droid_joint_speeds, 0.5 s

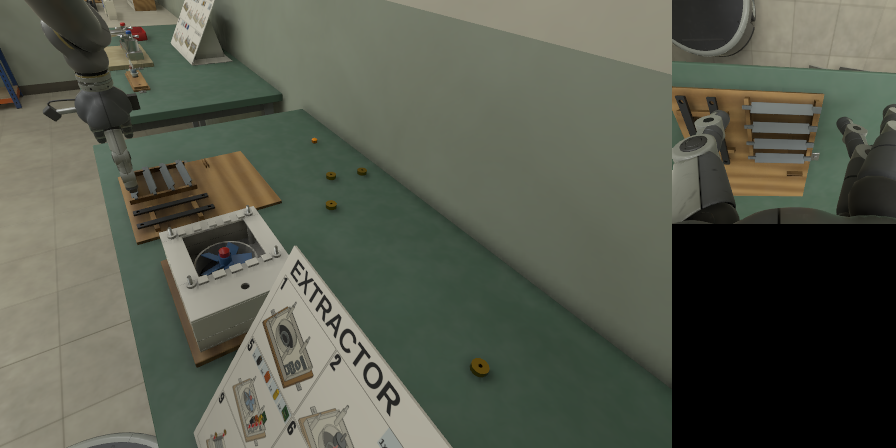R joints -42 42 16 98 -28 48 -33, 394 466 69, 0 2 -100, 7 100 2, 150, tips 0 -88 176, 30 124 157, 0 86 178, -30 125 156. Torso joints 823. Base. Camera 344 -406 511, 48 62 -63, 81 -58 5

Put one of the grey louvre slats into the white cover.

[-0.01, 0.04, -0.01, 0.00, 0.00, -0.04, 0.02, 0.02, 0.000, 0.000, 0.000, 0.000, 0.000, 0.000, 0.000, 0.000, 0.000, 0.000, 0.000, 0.000, 0.000, 0.000, 0.000, 0.000]
